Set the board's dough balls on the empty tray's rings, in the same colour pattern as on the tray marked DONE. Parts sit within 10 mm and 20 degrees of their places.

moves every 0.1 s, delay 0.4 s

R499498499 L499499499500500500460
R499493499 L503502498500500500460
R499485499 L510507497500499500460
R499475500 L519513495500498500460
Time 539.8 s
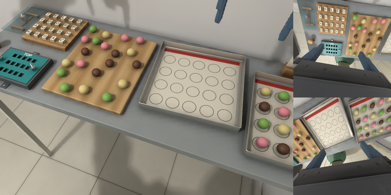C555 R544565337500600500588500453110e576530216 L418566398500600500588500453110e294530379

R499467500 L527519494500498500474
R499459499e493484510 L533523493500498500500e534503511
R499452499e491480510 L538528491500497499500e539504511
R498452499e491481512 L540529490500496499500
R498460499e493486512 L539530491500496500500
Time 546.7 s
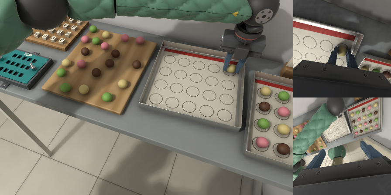C555 R544530337500600500588500453110e570515221 L562628368500600500595500470026e435560357

L498491500
L497482500e507495492
L491474503e499491498
L483471507e492491506
L470478514
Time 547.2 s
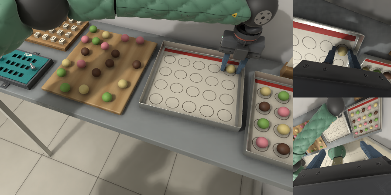C555 R544530337500600500588500453110e570515221 L562628368500600500595500470038e435560357

L460486520
L454493523
L455497521
L456498521500500500500
L455498521
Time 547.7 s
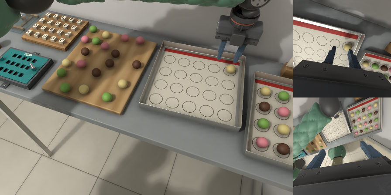C555 R544530337500600500588500453110e570515221 L554617371500600500595500470038e427552363

L454498522e465499519
L455499521
L455499521
L454498522
L455499522
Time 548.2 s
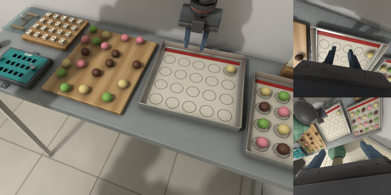C555 R544530337500600500588500453110e570515220 L530615383500600500595500470038e402548379

L455500522
L460502519e471504509
L468504515
L477505511
L484506507
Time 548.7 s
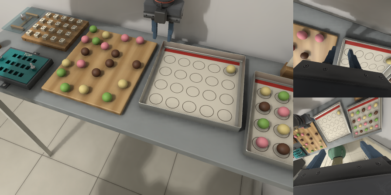C555 R544530337500600500588500453110e570515220 L505616395500600500595500470038e378547388

L491503503
L496500501
hold
hold
L499508499
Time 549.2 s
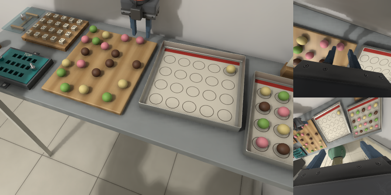C555 R544530337500600500588500453110e570516220 L489619402500600500595500470038e363547391

L498517499
L498516500
L499510500
hold
hold
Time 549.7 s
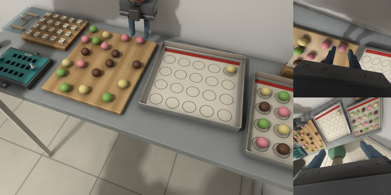C555 R544530337500600500588500453110e570516220 L488620403500600500595500470038e363548391

L499498500500500500488
hold
hold
hold
L498497499
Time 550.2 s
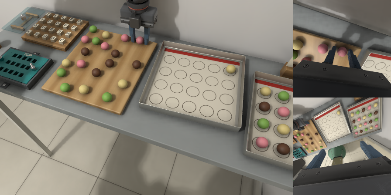C555 R544530337500600500588500453110e570516220 L488626403500600500595500470038e363551392

L498489499
L501480498
L512476493
L524477486e530493492
L537485479e542497489
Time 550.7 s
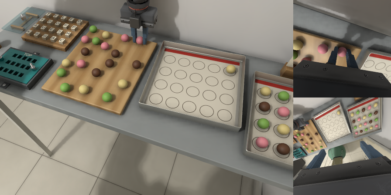C555 R544530337500600500588500453110e570516220 L488626403500600500595500470026e363551392

L545492475e551502486
L547497474
L548498474
L547498473
L547498473
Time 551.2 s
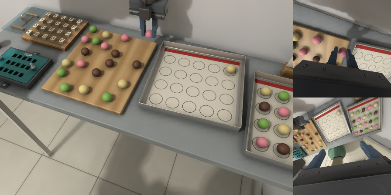C555 R544530337500600500588500453110e570516220 L499616397500600500595500470026e373546389

L548499473
L546501474e553510470
L541504477
L531507482
L522510487
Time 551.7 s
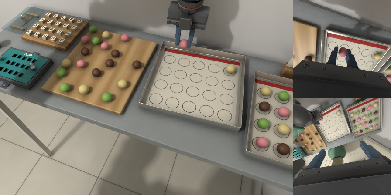C555 R544530337500600500588500453110e570515220 L527615384499600500595500470026e400548379

L514509492
L506505496
hold
hold
hold
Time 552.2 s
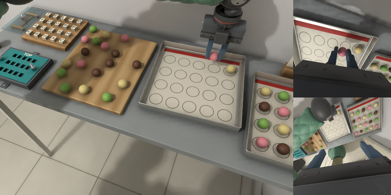C555 R544530337500600500588500453110e570515221 L548619373499600500595500470026e421552368

hold
L499510499
L499521499
L498518500
L498507500500500500512
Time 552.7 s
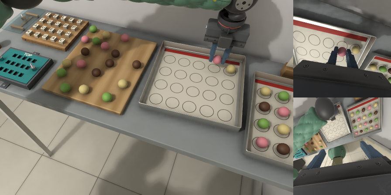C555 R544530337500600500588500453110e570515220 L550621372500600500595500470026e423553366

hold
hold
L499498499
L499497500
L499490500
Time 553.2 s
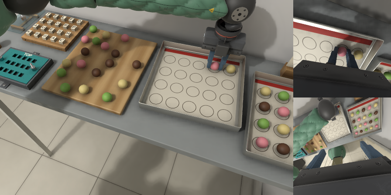C555 R544530337500600500588500453110e570515221 L550628372500600500595500470026e423557367

L497481500
L488473499
L477470500
L462477502
L451488502
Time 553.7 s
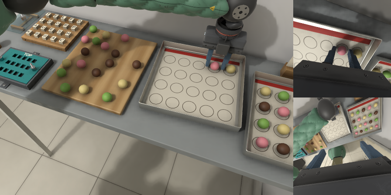C555 R544530337500600500588500453110e570515221 L550626372500600500595500470038e423556367

L447494502e457494524
L447498501e458494521
L445499501500500500500
L446499501
L445499501
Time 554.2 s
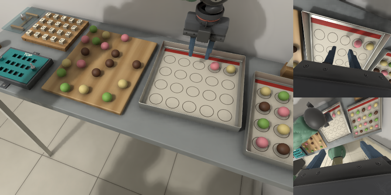C555 R544530337500600500588500453110e570515221 L532615372500600500595500470038e408548376

L446500502
L453503502
L462505501
L470506500e479505506
L480506500e489503503
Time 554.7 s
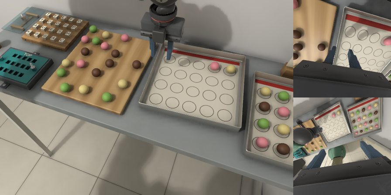C555 R544530337500600500588500453110e570515220 L502615372501600501595499470038e380543386

L489503500e497506502
Le503507501
L499499500
hold
L498500499
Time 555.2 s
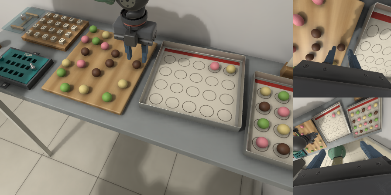C555 R544530337500600500588500453110e570516220 L486619373500600500595500469038e363543390

L498508499
L499516500
L500515500
L499510500
hold
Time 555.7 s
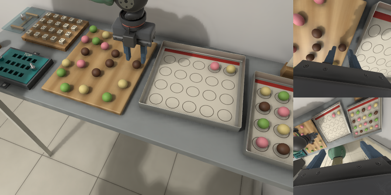C555 R544530337500600500588500453110e570515220 L486620373500600500595500470038e362544391

L499500499
L499498499500500500488
hold
hold
L499499500500500500497
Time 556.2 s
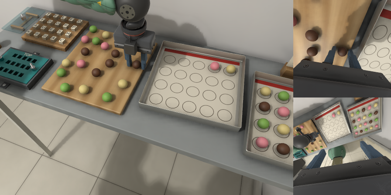C555 R544530337500600500588500453110e570515220 L486626373500600500595500470038e363547391

hold
hold
L499497500
L499489500
L501481499
